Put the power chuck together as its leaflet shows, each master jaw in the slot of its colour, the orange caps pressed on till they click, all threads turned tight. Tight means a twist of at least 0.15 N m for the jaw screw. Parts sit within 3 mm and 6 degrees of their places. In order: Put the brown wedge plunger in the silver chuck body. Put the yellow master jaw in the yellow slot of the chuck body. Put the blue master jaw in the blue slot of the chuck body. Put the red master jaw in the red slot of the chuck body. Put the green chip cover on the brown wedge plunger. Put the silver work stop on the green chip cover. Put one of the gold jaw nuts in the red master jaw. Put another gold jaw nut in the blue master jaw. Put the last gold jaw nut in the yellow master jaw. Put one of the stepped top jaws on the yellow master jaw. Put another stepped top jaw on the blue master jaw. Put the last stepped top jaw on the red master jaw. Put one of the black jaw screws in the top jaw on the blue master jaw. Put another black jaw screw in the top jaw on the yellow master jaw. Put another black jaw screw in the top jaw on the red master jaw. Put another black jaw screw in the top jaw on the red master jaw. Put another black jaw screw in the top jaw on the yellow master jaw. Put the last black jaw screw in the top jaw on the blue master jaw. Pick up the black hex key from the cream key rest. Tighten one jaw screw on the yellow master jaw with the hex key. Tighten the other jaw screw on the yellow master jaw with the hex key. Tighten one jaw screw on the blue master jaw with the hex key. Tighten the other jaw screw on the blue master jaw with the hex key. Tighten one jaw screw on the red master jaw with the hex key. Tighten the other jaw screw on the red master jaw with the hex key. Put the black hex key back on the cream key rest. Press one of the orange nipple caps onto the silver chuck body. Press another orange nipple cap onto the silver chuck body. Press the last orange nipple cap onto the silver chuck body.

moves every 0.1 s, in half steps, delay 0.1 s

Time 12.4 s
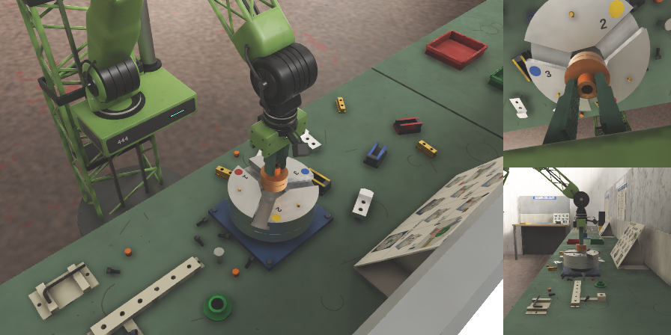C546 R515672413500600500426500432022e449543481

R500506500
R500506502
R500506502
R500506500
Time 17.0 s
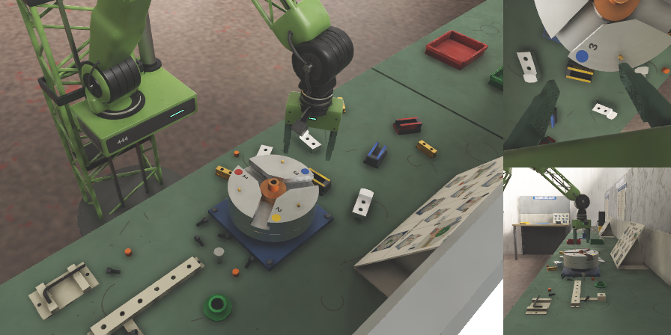C546 R535675431500600499404500527083e459544488

R541598538502558500500
R530588529502546500500
R521564519500532498500
R511532510498518498500
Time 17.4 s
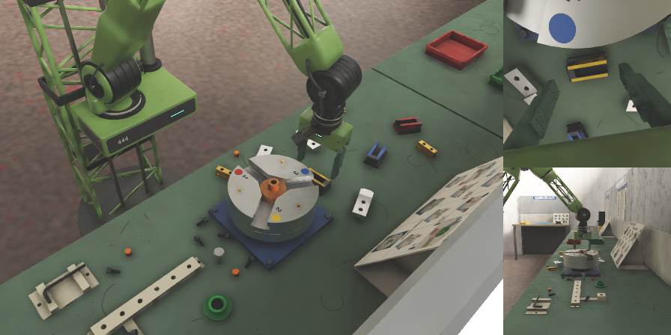C546 R543694438499600500421500562083e472551485

hold
hold
hold
R500514502502498500500
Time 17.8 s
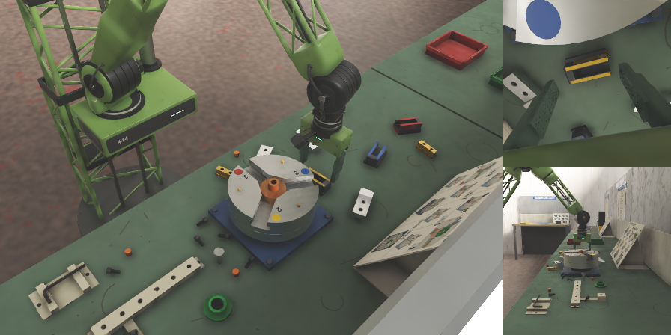C546 R544697439500600499425501566083e474553485

R498528502
R500534500
R500528500
R500522500
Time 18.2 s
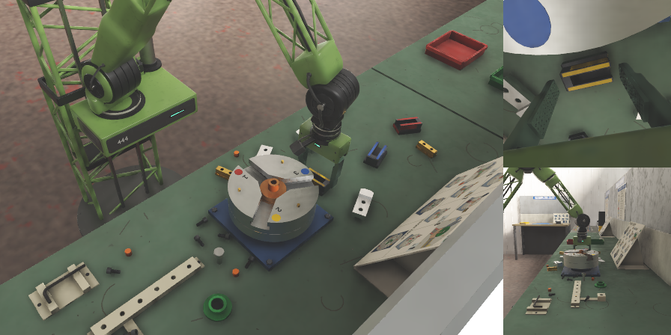C546 R544702439500600500424500565083e477555483

R500520500
R500512500
hold
hold
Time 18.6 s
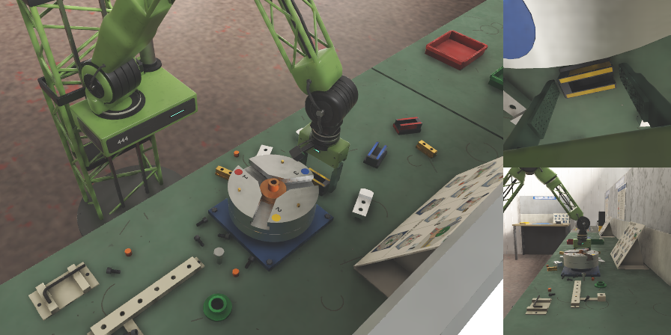C546 R544706439500600500424500565083e479557482

R500500500500500500460
R500500500500500500460
R500500500500500500460
R500500500500500500460
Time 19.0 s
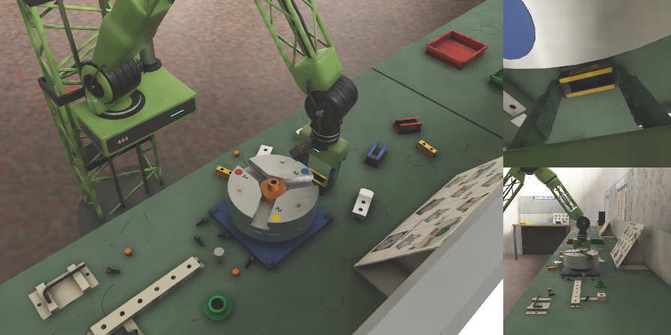C546 R544705439500600500424500565069e479556482

R500500500500500500490
R500500500500500500490
R500492500500500500490
R500478500
R500464500
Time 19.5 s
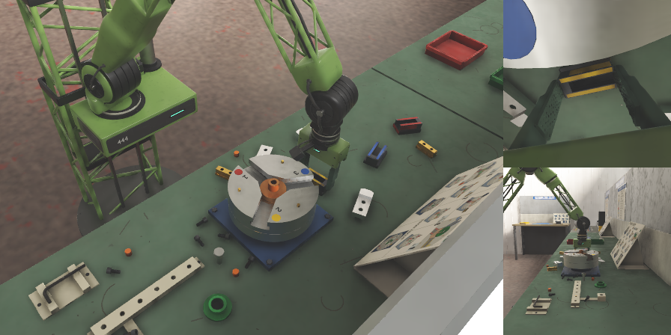C546 R544705439500600500424500565069e479556482

R500462500
R500468500
R500482500
hold
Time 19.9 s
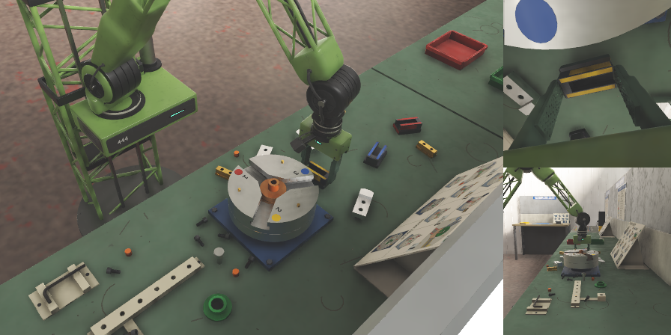C546 R544698439500600500424500565069e475554484

hold
hold
R500474500
R500448500
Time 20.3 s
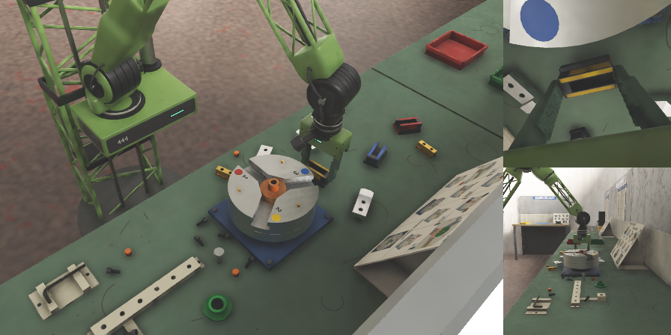C546 R544698439500600500424500565069e475553484

R498414500
R497394495500494500500
R483388475500478500500
R470402453500458500500
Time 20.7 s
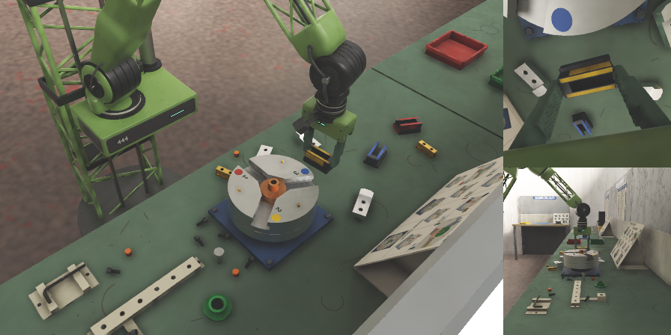C546 R544682439500600500423500564069e467548489

R459440434500444500500
R454472427500436500500
R453492422500432500500
R451496422500430500500
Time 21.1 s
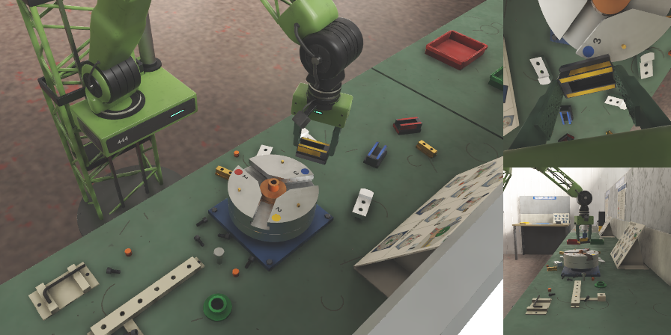C546 R536668426500600501405500530069e458544487

R450498424500432500500
R450498424500432500500
R450498424498432500500
R451498422498432500500
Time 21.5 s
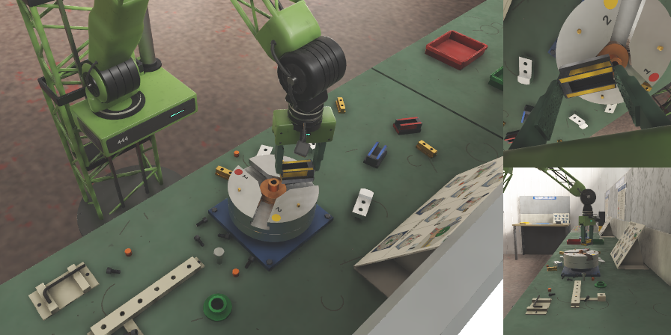C546 R525668410500600501402500480069e454546479

R450498424500430500500
R450498424500430500500
R450500424500432500500
R452506424500432500500
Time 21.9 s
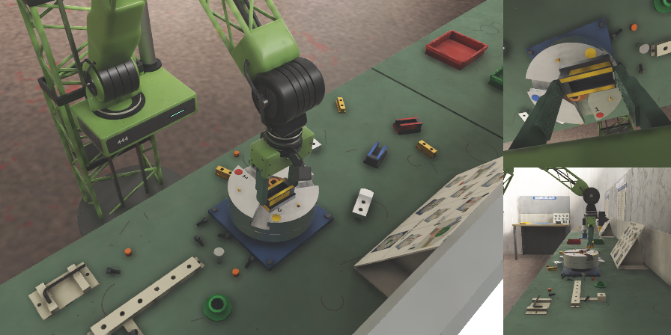C546 R514668393500600501425500434069e450547470

R456526429498436500500
R460558440498446500500
R472574458500462502500
R489562480500482502500
